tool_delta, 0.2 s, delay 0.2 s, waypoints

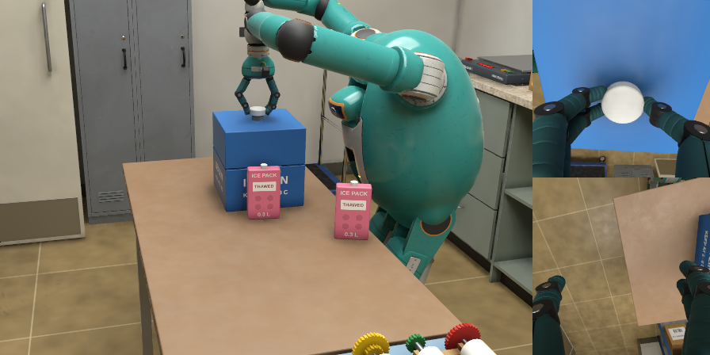R -37 408 2155, 0 100 0, 12 0 -99, 126, tips 0 -75 146, 12 74 147, -12 74 147. L -16 448 1771, 1 100 0, -97 1 -23, 37, tips 0 31 145, 12 -23 146, -12 -24 146. Base. Camera 1504, 0 34 94, 100 -1 0

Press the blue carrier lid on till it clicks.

R499500500500500500500 L499500514500500500485t500465485i500526490m500529488 B500500500
